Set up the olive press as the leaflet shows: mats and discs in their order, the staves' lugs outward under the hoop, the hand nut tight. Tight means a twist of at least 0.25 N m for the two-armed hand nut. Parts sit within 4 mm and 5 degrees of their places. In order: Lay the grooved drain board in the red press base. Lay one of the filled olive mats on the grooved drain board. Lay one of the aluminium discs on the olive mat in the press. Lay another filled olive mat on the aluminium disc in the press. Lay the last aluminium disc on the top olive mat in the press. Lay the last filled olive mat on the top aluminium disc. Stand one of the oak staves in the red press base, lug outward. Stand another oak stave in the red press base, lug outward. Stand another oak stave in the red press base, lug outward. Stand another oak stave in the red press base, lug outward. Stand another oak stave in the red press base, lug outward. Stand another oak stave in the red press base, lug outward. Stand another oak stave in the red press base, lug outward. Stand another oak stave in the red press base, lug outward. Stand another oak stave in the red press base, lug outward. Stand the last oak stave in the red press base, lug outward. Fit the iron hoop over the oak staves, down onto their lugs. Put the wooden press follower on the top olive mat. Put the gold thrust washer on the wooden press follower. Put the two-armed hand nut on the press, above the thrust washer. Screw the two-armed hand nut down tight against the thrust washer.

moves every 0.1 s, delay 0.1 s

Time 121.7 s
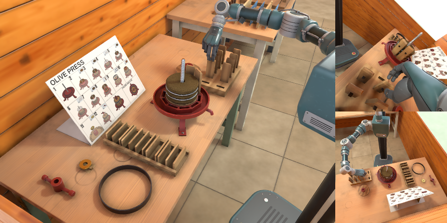C542 R553675539500600500451500413026t515526624i524567625m506567625r490540566l478539560e630625520

R500514498
R500510498
hold
hold
hold
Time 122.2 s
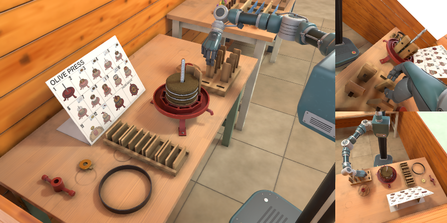C542 R553679539500600500452500413026t515526624i524567625m506567625r490540566l478539560e630627520

Rt500505500i500496500m500495500
hold
Rt500505500i500496500
Rt500504500i500495500m500495500
Rt500504500m500495500
Rt500504500i500495500m500495500
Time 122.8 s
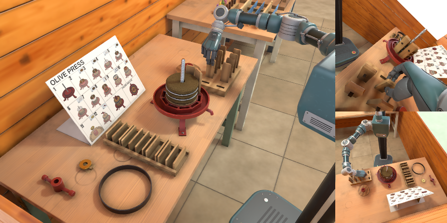C542 R553679539500600500451500413014t515532624i524561625m506561625r490540566l478539560e630627520

Rt500504500i500495500m500495500
Rt500501500i500495500m500499500
Ri499499500
Rt501508498i499498499m500497499r500500499l501500499
Rt501514496i498496498m499494498r500500497l501500497
